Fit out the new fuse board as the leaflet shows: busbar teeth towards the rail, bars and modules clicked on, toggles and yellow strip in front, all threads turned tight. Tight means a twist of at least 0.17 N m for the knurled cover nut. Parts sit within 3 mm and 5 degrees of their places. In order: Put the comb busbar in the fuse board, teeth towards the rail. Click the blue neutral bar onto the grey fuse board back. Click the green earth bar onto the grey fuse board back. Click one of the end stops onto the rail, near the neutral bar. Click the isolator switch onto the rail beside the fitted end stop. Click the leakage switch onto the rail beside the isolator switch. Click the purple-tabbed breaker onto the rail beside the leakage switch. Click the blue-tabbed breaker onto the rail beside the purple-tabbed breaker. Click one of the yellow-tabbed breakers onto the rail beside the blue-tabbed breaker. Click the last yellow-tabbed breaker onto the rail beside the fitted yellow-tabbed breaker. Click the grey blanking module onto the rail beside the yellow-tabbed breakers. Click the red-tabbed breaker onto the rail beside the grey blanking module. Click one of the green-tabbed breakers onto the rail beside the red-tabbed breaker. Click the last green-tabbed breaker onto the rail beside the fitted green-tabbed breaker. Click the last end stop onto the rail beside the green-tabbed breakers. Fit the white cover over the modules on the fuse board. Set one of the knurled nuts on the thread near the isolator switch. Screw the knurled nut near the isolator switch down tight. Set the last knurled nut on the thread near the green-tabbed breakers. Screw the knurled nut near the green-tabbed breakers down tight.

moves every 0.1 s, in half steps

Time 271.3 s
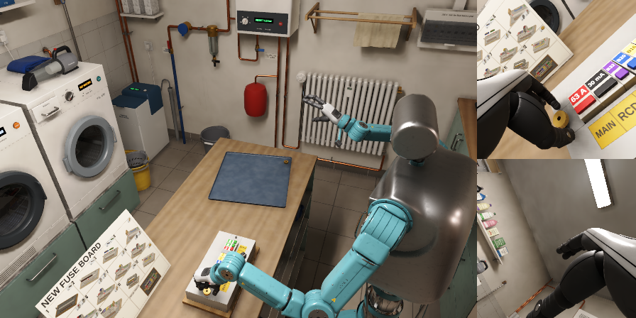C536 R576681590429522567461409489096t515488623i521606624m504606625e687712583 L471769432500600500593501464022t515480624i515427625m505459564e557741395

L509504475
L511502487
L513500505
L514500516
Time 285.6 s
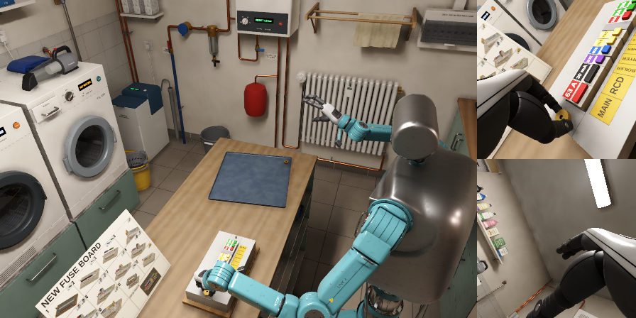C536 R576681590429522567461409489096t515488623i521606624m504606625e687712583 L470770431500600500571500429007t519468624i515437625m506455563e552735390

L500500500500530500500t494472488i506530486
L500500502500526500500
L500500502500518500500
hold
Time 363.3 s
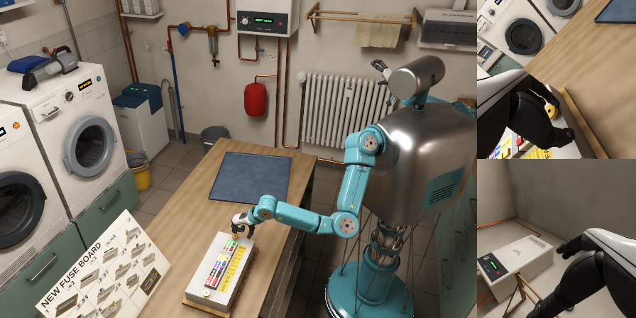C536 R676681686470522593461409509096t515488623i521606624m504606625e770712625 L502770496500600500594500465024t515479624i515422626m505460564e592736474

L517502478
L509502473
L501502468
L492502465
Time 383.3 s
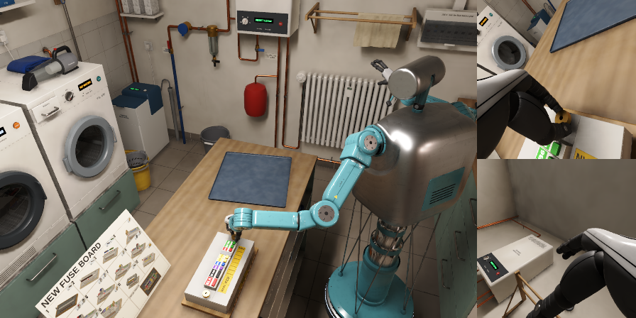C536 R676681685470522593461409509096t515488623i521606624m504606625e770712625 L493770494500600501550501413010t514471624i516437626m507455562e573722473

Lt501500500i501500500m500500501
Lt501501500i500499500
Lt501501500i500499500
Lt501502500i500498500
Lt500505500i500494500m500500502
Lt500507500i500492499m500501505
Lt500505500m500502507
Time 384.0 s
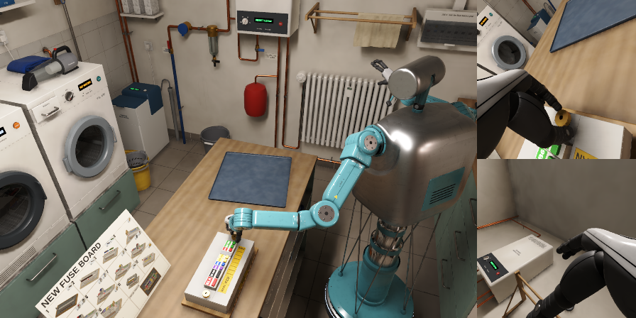C536 R676681685470522593461409509096t515488623i521606624m504606625e770712625 L493770494500600500550500413020t515478624i516430625m507456566e573722473

L500500500500502500500t500502500i499497500m500502508
Lm499500506
L500500500500498500500m499500504
L500500500500490500500
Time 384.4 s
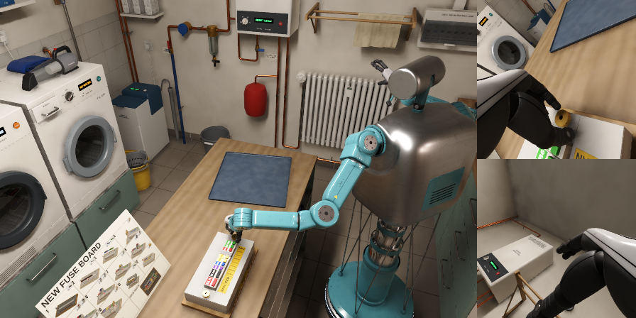C536 R676681685470522593461409509096t515488623i521606624m504606625e770712625 L493770494500600500551500414021t515479624i515428626m506457573e573722473

L500500500500466500500
L500500500500440500500
L502500498500426500500m500499501
L502498500500424500500
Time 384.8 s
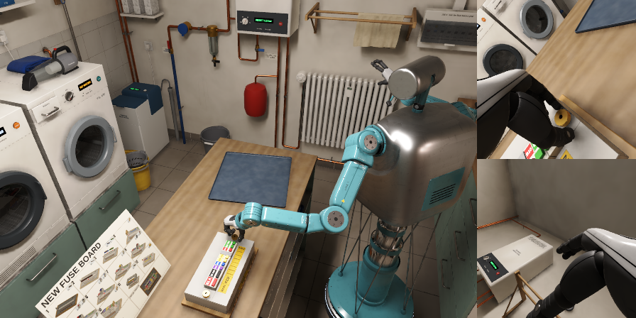C536 R676681685470522593461409509096t515488623i521606624m504606625e770712625 L493770494500600500583500444021t515479624i515428626m506457574e581726471

L500500502500424500500e533530508
L500500502500424500500
L500500500500424500500
L498500500500424500500
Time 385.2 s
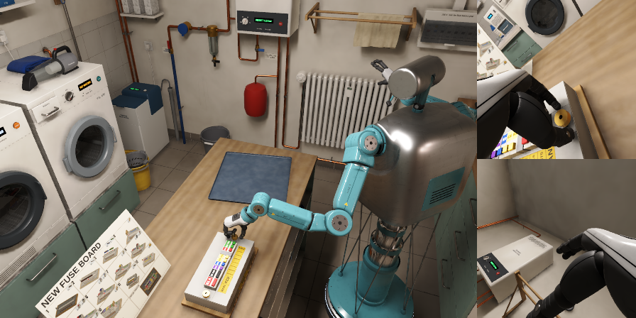C536 R676681685470522593461409509096t515488623i521606624m504606625e770712625 L493770494501600500600499497022t515479624i515428626m506456574e586733474

L498500500500424500500
L500500500500428500500
L500500500500456500500
L500500500500484500500
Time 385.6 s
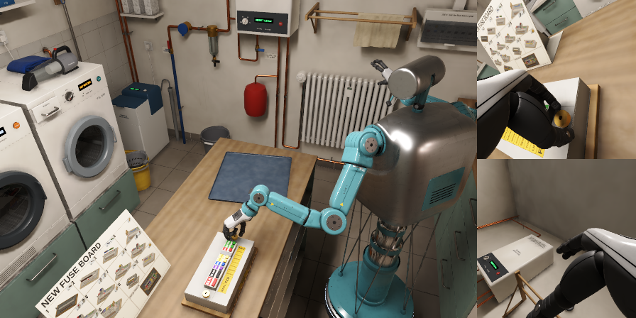C536 R676681685470522593461409509096t515488623i521606624m504606625e770712625 L493770494500600501593500537022t515479624i515428626m506456574e584738481

hold
hold
L500500500498500500500t500498500i500504500
L500500498t500495500i500506500
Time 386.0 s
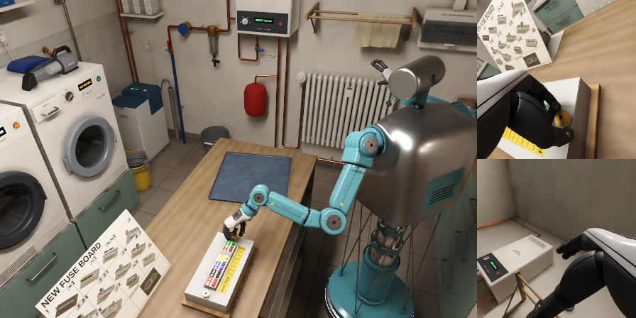C536 R676681685470522593461409509096t515488623i521606624m504606625e770712625 L493770494500600500593500537020t515478624i515429626m506456574e584738482

Li500506500
Lt500496500i500506499
L500502500t500497500i500506500
Lt500497500i500506500
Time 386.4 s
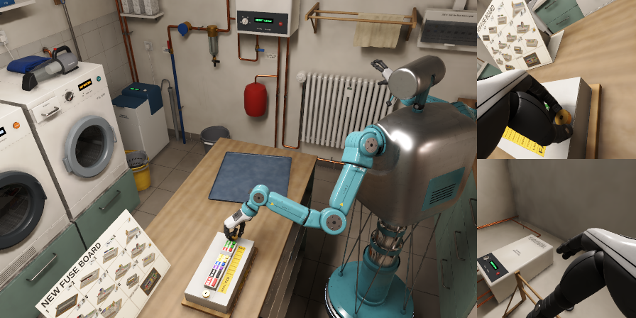C536 R676681685470522593461409509096t515488623i521606624m504606625e770712625 L493770494500600500593500537012t515473624i515436626m506456574e584738482

Lt500496500i499500500
L500500500500504500500t501500500i500503499
L500500500500516500500t501489497i502513496m500500498
L500500500500530500500t502478493i504525491m500500497
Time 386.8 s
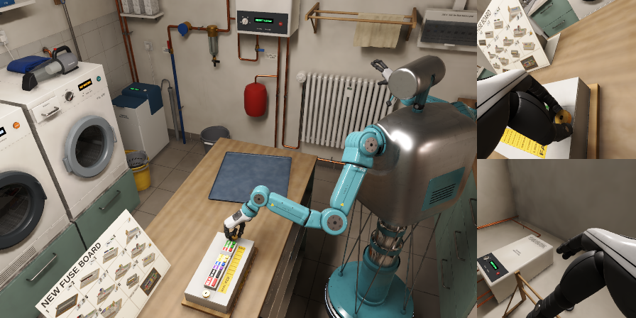C536 R676681685470522593461409509096t515488623i521606624m504606625e770712625 L493770494500600500595500530010t516471624i515437625m506456573e584738481

L502500500500538500500t503470488i506531486m500500497
L502500502500538500500m500500497
L502500502500538500500i506530486m500500497
L500500500500538500500t502472489m500500497
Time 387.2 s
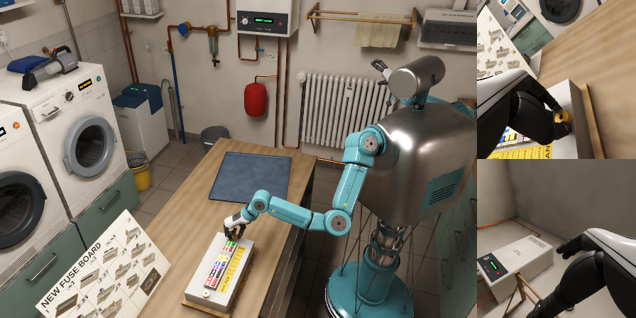C536 R676681685470522593461409509096t515488623i521606624m504606625e770712625 L493770494500600499600500502008t516470624i515438625m506456570e586735476

L500500500500538500500m500500497
L502500500500538500500t502475490i505528488m500500497
L502500500500538500500t501482494i503521492m500500497
L502500500500540498500i504521492m500500497
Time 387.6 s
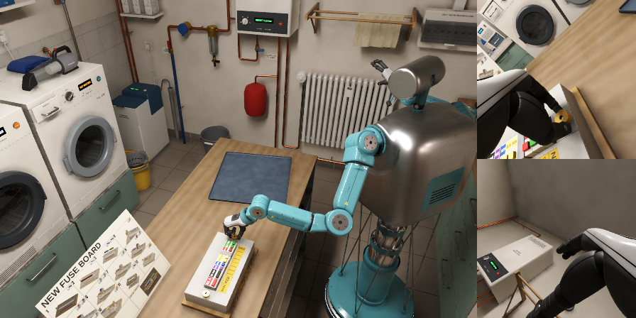C536 R676681685470522593461409509096t515488623i521606624m504606625e770712625 L493770494500600499596500473008t515470624i515438625m506456566e586731472

L500500500500540498500t502479493i504524491m500500497
L500500500500538500500t503476491i505527488m500500497
L502500500500538500500t503473490i505529487m500499498
L502500500500538500500t503479493i504523491m500499498
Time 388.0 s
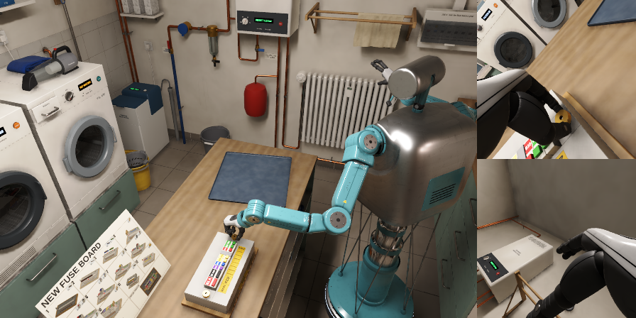C536 R676681685470522593461409509096t515488623i521606624m504606625e770712625 L493770494500600499585500447008t514470624i516438625m506455563e583727470

L502500500500538498500t502485496i502518494
L502500500500538498500t503486496i502516494
L502500500500538500500t502485496i503518494
L502500500500538500500t503481494i504521492
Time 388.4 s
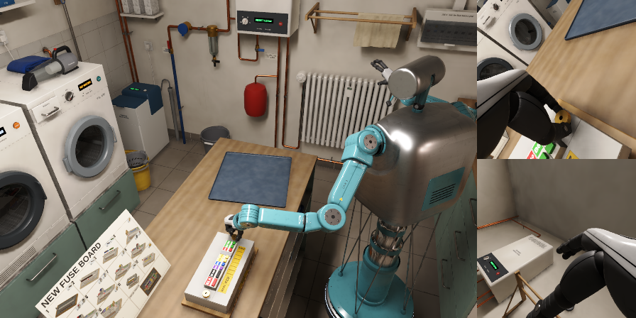C536 R676681685470522593461409509096t515488623i521606624m504606625e770712625 L493770494499600500566500425009t515471624i515438625m506455562e578724470

L502500500500538498500t503478493i504524491
L502500500500536498500t504475491i505527489
L500500500498522500500t504473489i506529487
L502500500498508500500t504471488i506530486m500500501
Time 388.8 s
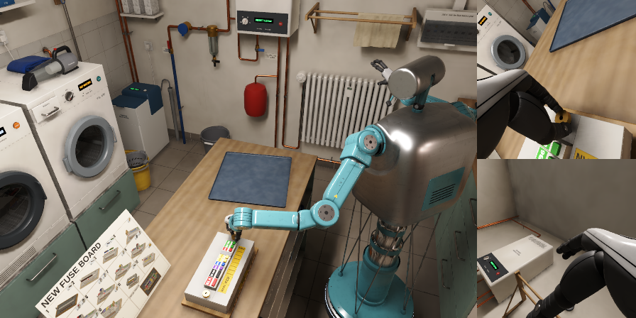C536 R676681685470522593461409509096t515488623i521606624m504606625e770712625 L493770494500600499550500413009t515470624i515438625m506455562e573721472

Lt503474490i505527488
Lt503479493i504523491
Lt503483495i503519493
Lt501494498i501507498
L500500498t501500500i500499500
Lt501501500i500499500
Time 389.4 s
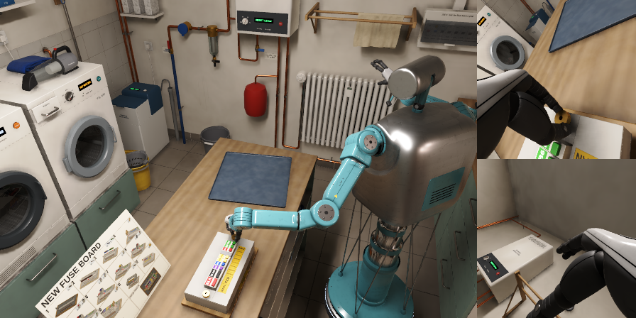C536 R676681685470522593461409509096t515488623i521606624m504606625e770712625 L493770494500600499549499413010t514471624i515437626m506455563e573721472

Lt501502500i500499500
Lt500502500i500499500m500500499
Lt500505500i500494500m500501501
Lt500506500i500491499m500500502
Li500493499m500501507
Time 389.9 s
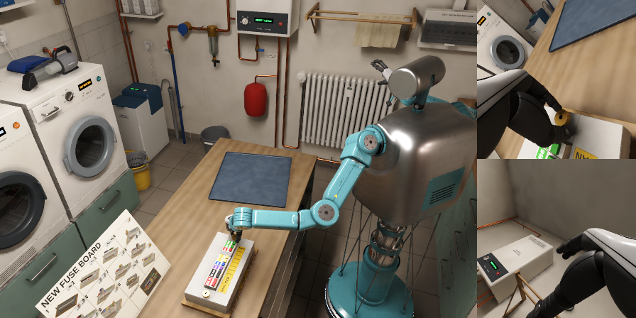C536 R676681685470522593461409509096t515488623i521606624m504606625e770712625 L493770494500600499550499413018t514476624i515431626m506455563e573721472

Li500497499
Lt501501500m500500506
L500500500500498500500i500501500m500500505
L500500500500492500500m500501505
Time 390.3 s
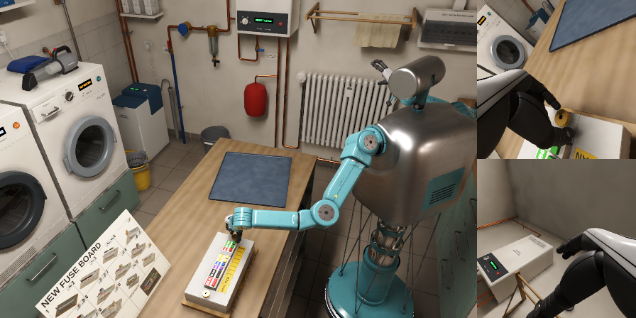C536 R676681685470522593461409509096t515488623i521606624m504606625e770712625 L493770494500600499550499413022t515478624i515428625m506456571e573721472

L500500500500466500500
L500500500500440500500
L502500500500426502500
L500500500500424502500
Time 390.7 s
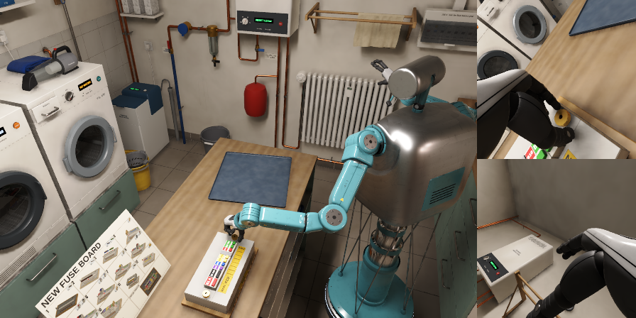C536 R676681685470522593461409509096t515488623i521606624m504606625e770712625 L493770494500600499579499438021t515479624i515428625m506457574e581724470

L500500502502424500500e534530506
L500500502502424500500
L500500500500424502500
L500500500500424502500
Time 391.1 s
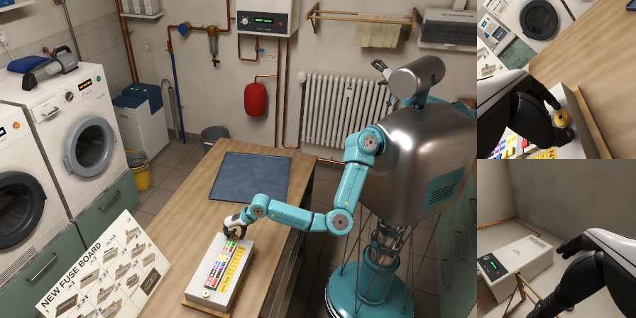C536 R676681685470522593461409509096t515488623i521606624m504606625e770712625 L493770494500600499599500489021t515479624i515428625m506457574e586731472

L498500500500424500500
L498500500500428500500
L498498500500454500500
hold
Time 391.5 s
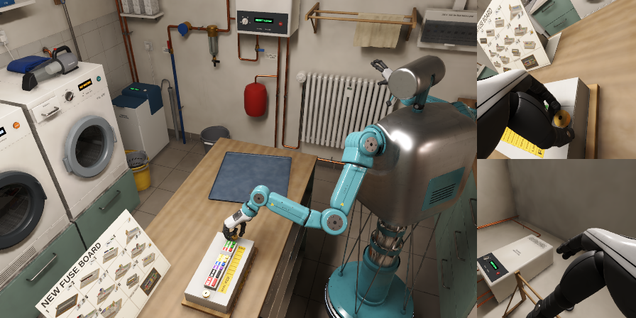C536 R676681685470522593461409509096t515488623i521606624m504606625e770712625 L493770494500600500593500536021t515479624i515428625m506457574e584737480

L500500498498498500500
hold
hold
L500500502t500498500i500501500
L502500502502500500500t500496500i500503500
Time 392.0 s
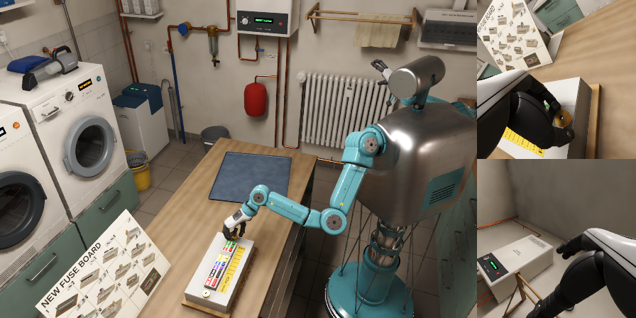C536 R676681685470522593461409509096t515488623i521606624m504606625e770712625 L493770494500600499593500537021t515478624i515428625m506457574e584737480

hold
Lt500496500i500503500
Lt500497500i500503500
Lt500497500i500503500
Lt500497500i500503500
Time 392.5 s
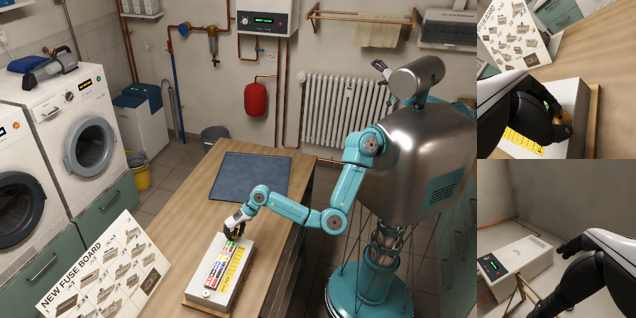C536 R676681685470522593461409509096t515488623i521606624m504606625e770712625 L493770494500600500593500537013t515473624i515432625m506457574e584737480

L500502500500504500500t500497500i500503500
L500500500500516500500t500497500i500503500
L500500500500530500500t500497500i500504500
L500500498500538500500t500496499i501505499
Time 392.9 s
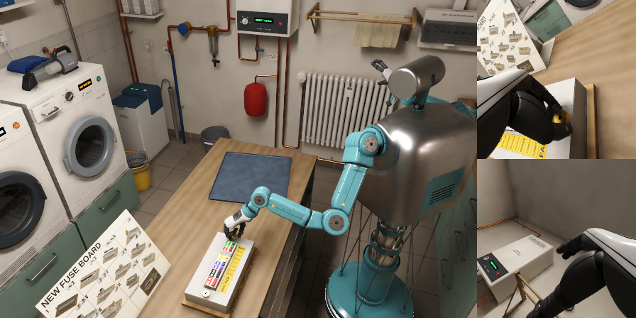C536 R676681685470522593461409509096t515488623i521606624m504606625e770712625 L493770494500600500597500523010t516471624i515434625m506457574e585736478

L500500498500538500500t501486496i502515496m500500497
L500500500500538500500t501476491i504524491
L500500498500538500500t501472488i504527488m500500497
L500500498500538500500t501471488i504528488m500500497
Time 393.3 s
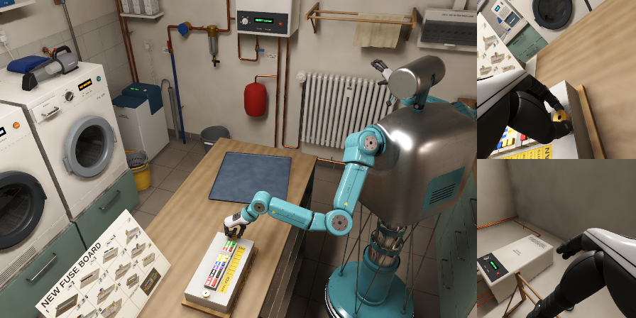C536 R676681685470522593461409509096t515488623i521606624m504606625e770712625 L493771494500600500600500494005t517468623i520438625m506457571e586732473

L498500498500538500500m500500497
L498498498500538500500i500525489m500500497
L498498496500538500500t503472488m500500497
L497500494500538500500
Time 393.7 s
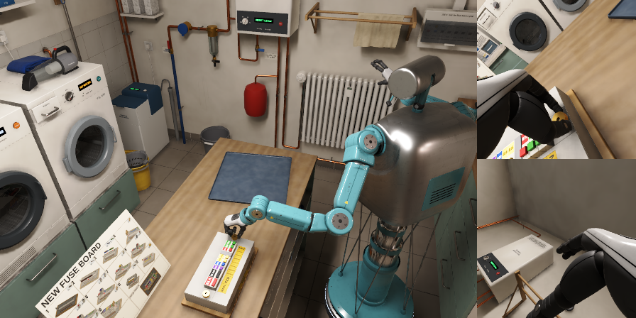C536 R676681686470522593461409509096t515488623i521606624m504606625e770712625 L493770495500600500594500466005t517468624i515439624m506457567e586728470

L499500494500538500500m500500497
L499500494500538500500
L497498494500538500500
L496498496500538500500t498473489m500499498
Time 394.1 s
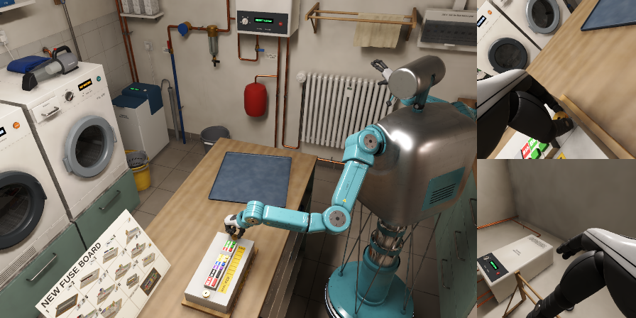C536 R676681686470522593461409509096t515488623i521606624m504606625e770712625 L494770495500600501581500441004t520467623i515439624m507457565e582725469

L498500496498538500500
L498500496498540502500
L496498496500540500500
L496498496500538500500
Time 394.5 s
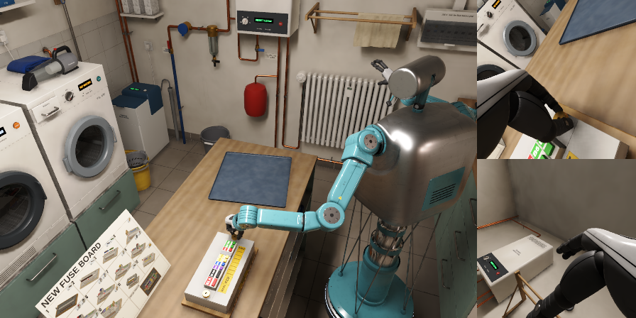C536 R676681685470522593461409509096t515488623i521606624m504606625e770712625 L494770494501600500561500421004t520467623i515438625m507456563e577722470

L496500498500536500500t496474489i505526488m500499499
L496500498500522500500
L494498497500508500500
hold
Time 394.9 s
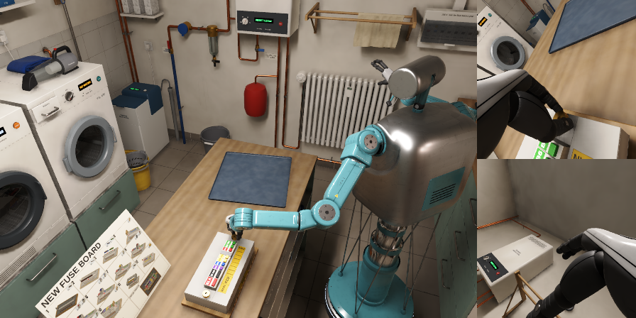C536 R676681685470522593461409509096t515488623i521606624m504606625e770712625 L494770494500600501549500413005t520467623i516438625m507455563e573720472

Lt495474489
L498500500500500500500
hold
hold
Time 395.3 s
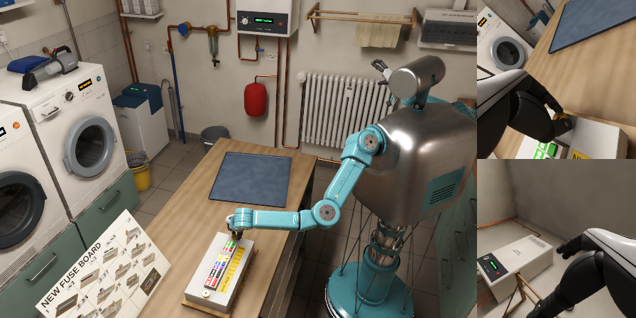C536 R676681685470522593461409509096t515488623i521606624m504606625e770712625 L494770494501600501549500413005t519467623i516438625m507455563e573720472

hold
Lt497477491i504523490
Lt498490497i502510497
L494500499t501500500i499500500
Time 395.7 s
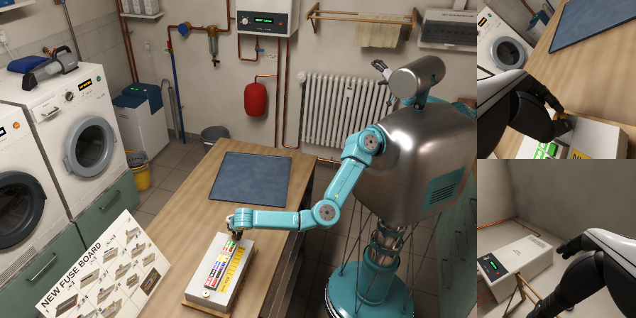C536 R676681685470522593461409509096t515488623i521606624m504606625e770712625 L494770494501600501549500413006t518468624i518438625m507455563e573720472

L494500499t501501500i499499500
Lt500501500i499498500
L496500500498500500500t499501500i500498500
L498500500t498504500i499496500m500500501
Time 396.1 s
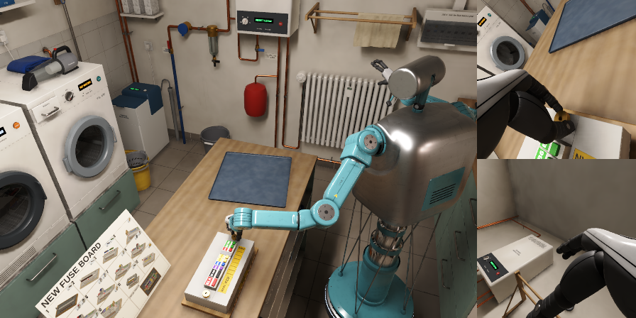C536 R676681685470522593461409509096t515488623i521606624m504606625e770712625 L493770494500600500549500413011t520471624i516435625m507455563e573720472

Lt496508500i499491500m500501505
Lt495509499i499493500m500501506
Lt497506500i500496500m500500506
Lt499502500m500500506
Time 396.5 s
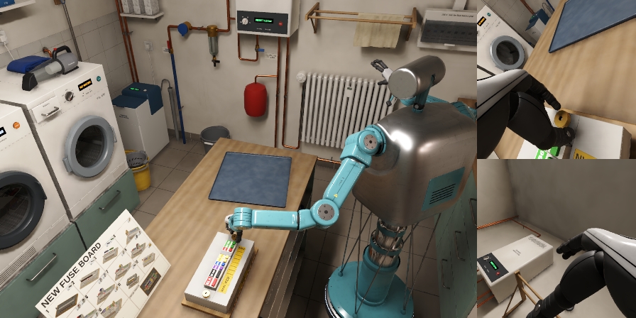C536 R676681685470522593461409509096t515488623i521606624m504606625e770712625 L493770494500600500549500413023t515479624i515428625m507456569e572720472

L500500500500498500500m500501505
L500500500500494500500t500499500m500501504
L500500500500472500500
L500500500500444500500
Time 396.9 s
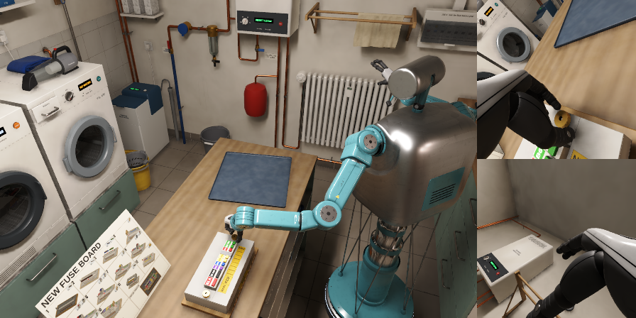C536 R676681685470522593461409509096t515488623i521606624m504606625e770712625 L493770494501600500562499421021t516479624i516428625m507457574e575721471

L502500500500428500500
L502500500500424502500
L500500500500424502500
L500500500502424500500
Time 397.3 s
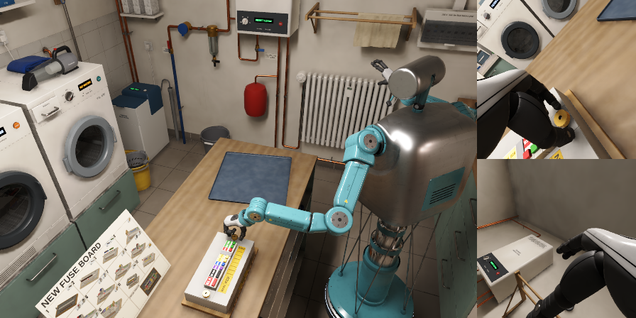C536 R676681685470522593461409509096t515488623i521606624m504606625e770712625 L493770494500600499594500466021t516479624i516428625m507457574e584725468

L500500502502424500500
L498500500500424500500
L498500500500424500500
L500500500500426500500
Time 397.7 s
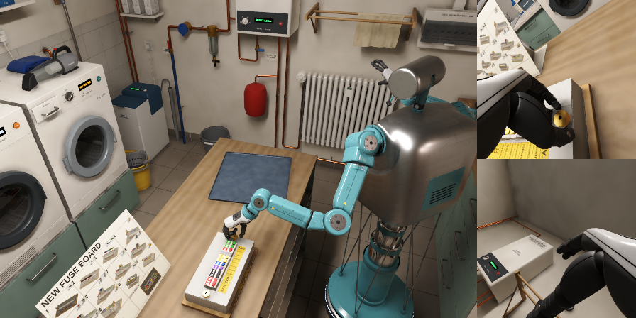C536 R676681685470522593461409509096t515488623i521606624m504606625e770712625 L493770494500600501598500521021t516479624i516428625m507457574e585732474

L500500500500448500500
L500500500498478500500
hold
L500500498500500500500
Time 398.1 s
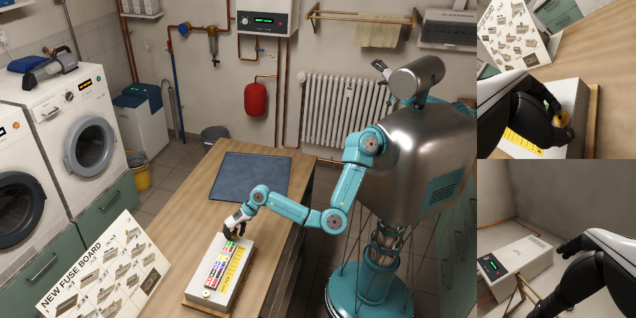C536 R676681685470522593461409509096t515488623i521606624m504606625e770712625 L493770494500600500593500537021t516479624i516428625m507457574e584735478

hold
Lt500499500
Lt500496500i500503500
L500502498
Lt499496500i499503500
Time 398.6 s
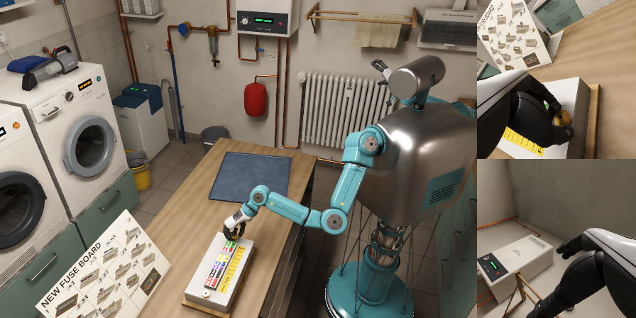C536 R676681685470522593461409509096t515488623i521606624m504606625e770712625 L493771494500600500593500537017t516475624i516430625m507457574e584735478

L498500498t499497500i499503500
Lt500497500i500504500
L500500500t500497500i500504500
Lt500497500i500504500
